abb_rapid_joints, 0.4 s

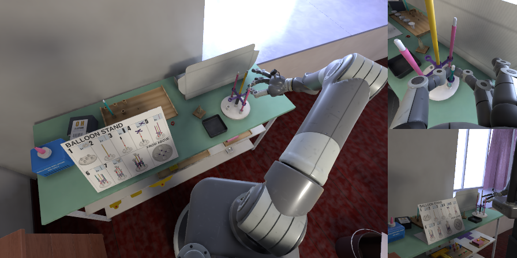R joints 30 67 8 75 -100 -77 152, 725 -55 164, 29 80 -53, 95 -30 6, 3, tips 0 -14 175, 30 97 176, 0 12 177, -30 94 176. Torso joints 866. Camera 5 165 938, 48 6 -87, 12 -99 0
MoveAbsJ [30.3,66.5,8.0,75.0,-100.2,-76.5,151.7], vmax, fine, tool0;
g_MoveTo 2.7;
Set_thumb [0.0,-14.1,174.6];
Set_index [30.3,97.3,175.6];
Set_middle [0.0,11.9,177.1];
Set_ring [-30.3,94.1,176.1];
Set_torso [866.3];

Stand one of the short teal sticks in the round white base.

MoveAbsJ [30.3,66.8,7.9,74.9,-100.2,-76.4,151.5], vmax, fine, tool0;
g_MoveTo 0.0;
Set_thumb [0.0,0.9,167.6];
Set_index [30.3,97.0,175.8];
Set_middle [0.0,-13.1,164.1];
Set_ring [-30.3,94.2,176.0];
